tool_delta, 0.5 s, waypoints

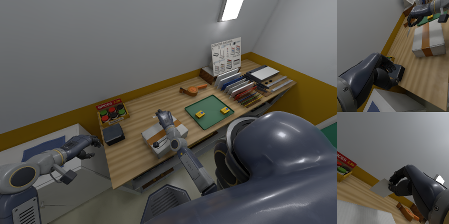R -58 560 429, -30 61 73, -29 -79 54, 0, tips 15 43 124, 24 54 124, 7 54 125, -10 43 56, -22 42 50. L -328 496 187, 0 99 16, -27 16 -95, 24, tips 15 -27 124, 21 -66 125, 4 -66 125, -13 -66 122, -28 -68 109. Base. Head -29 51. Camera 782, 0 77 63, 100 0 0

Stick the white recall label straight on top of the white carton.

R491482458504516485500t501510496i499495498m499495498r500500500l501500500 L565420565489503523497t500499500i500500501m500500500r500500500l500500500 B500500500
